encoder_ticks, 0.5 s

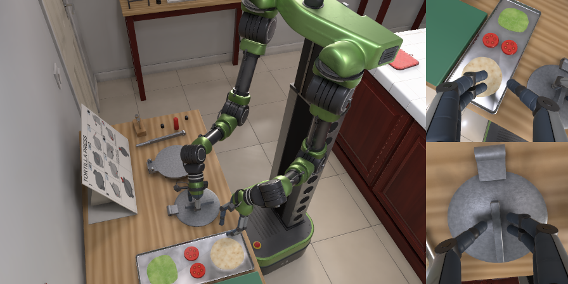R joints -33 16 90 25 -75 134, 515 107 909, 7 -2 -100, -21 -98 1, 32, tips 0 -25 145, 12 24 147, -12 24 147. L joints 25 -12 130 47 -93 77, 471 298 994, 55 12 -82, 21 -98 0, 32, tips 0 25 145, 12 -24 147, -12 -24 147. Torso joints 683. Base. Camera 811 828 2133, -31 -60 -74, -90 44 2
1672,2234,3068,2336,1195,3569,32,0,-25,145,12,24,147,-12,24,147,2338,1910,3531,2580,988,2929,32,0,25,145,12,-24,147,-12,-24,147,683,0,0,2048

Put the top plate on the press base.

1671,2231,3059,2337,1205,3564,32,0,-25,145,12,24,147,-12,24,147,2338,1910,3531,2580,988,2929,32,0,25,146,12,-24,147,-12,-24,147,683,0,0,2048
